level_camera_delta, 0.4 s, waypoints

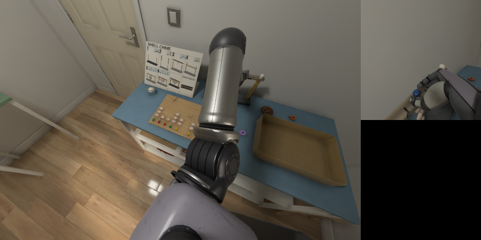R 344 465 627, -6 54 84, 99 -6 11, 12, tips 13 22 104, 13 57 105, 5 37 61, -8 34 55. Base. Head -55 58. Camera 1491, 0 85 53, 100 0 0

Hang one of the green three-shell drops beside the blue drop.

R507480457500500500499t500500500i499501500m500500501r500500500 B500500500
